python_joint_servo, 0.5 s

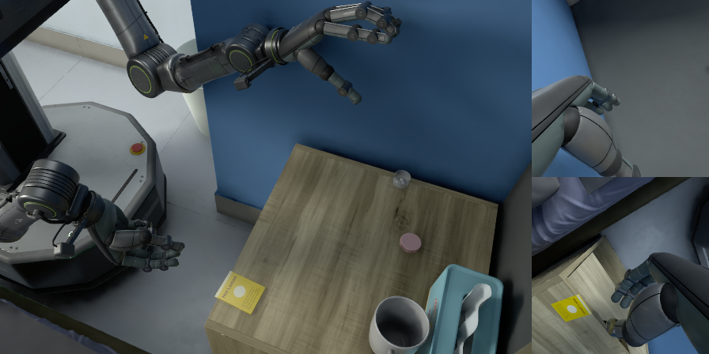R joints 7 5 128 17 -103 168, 571 -226 63, 86 39 -34, -31 -14 -94, 24, tips 18 35 148, 28 76 149, 8 77 149, -12 48 79, -26 46 71. L joints 32 -10 98 -13 -12 6, 816 65 350, 97 -16 -20, -21 0 -98, 114, tips 18 13 147, 25 -124 148, 5 -125 149, -15 -125 145, -33 -123 122. Torso joints 421. Camera 898 -552 842, -24 56 -79, 92 38 0
right.servo_j([0.131, 0.092, 2.239, 0.302, -1.800, 2.925])
right.gripper.move(0.024)
right.move_thumb(0.018, 0.035, 0.148)
right.move_index(0.028, 0.076, 0.149)
right.move_middle(0.008, 0.077, 0.149)
right.move_ring(-0.012, 0.048, 0.079)
right.move_little(-0.026, 0.046, 0.071)
left.servo_j([0.560, -0.180, 1.702, -0.222, -0.217, 0.109])
left.gripper.move(0.114)
left.move_thumb(0.018, 0.013, 0.147)
left.move_index(0.025, -0.124, 0.148)
left.move_middle(0.005, -0.125, 0.149)
left.move_ring(-0.015, -0.125, 0.145)
left.move_little(-0.033, -0.123, 0.122)
torso.move(0.421)

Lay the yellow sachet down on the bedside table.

finish()
